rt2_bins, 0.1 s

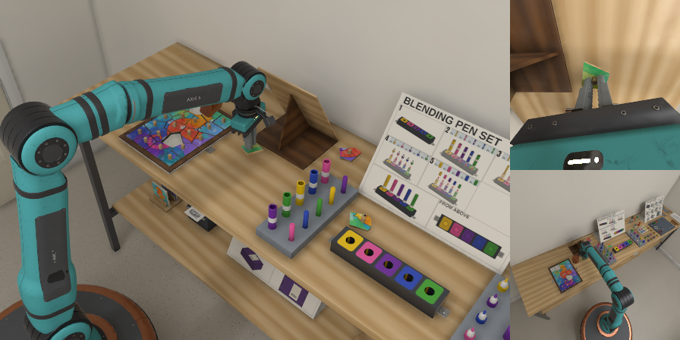R 672 291 69, 5 4 -100, -74 -67 -6, 11. Base. Camera 370 -842 1092, 19 69 -69, 96 -27 -1

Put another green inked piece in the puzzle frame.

0 118 143 128 127 128 131 255 128 128 128
